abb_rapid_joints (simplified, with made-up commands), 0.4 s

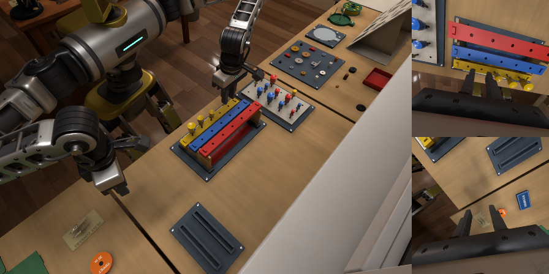R joints 103 74 -83 122 104 -105 -14, 340 -300 1023, 0 0 -100, 90 -44 0, 40. L joints 109 40 -105 119 102 -81 68, 366 123 953, 0 -1 -100, -14 -99 2, 24. Torso joints 374. Base. Camera 635 -351 1527, -34 44 -83, 81 59 -2
T_ROB_R: MoveAbsJ [103.1,73.7,-82.7,122.3,104.2,-104.7,-13.5], v10, fine, tool0;
T_ROB_R: g_MoveTo 39.6;
T_ROB_L: MoveAbsJ [108.8,40.0,-104.5,118.8,102.0,-80.5,67.8], v10, fine, tool0;
T_ROB_L: g_MoveTo 24.4;
Set_torso [374.4];
Set_base [0.0,0.0,0.0];

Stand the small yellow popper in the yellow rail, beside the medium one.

T_ROB_R: MoveAbsJ [103.1,73.7,-82.8,122.3,104.1,-104.6,-13.5], v10, fine, tool0;
T_ROB_L: MoveAbsJ [108.5,50.1,-107.9,110.1,100.4,-82.3,49.2], v300, fine, tool0;
Set_base [0.2,0.0,0.0];
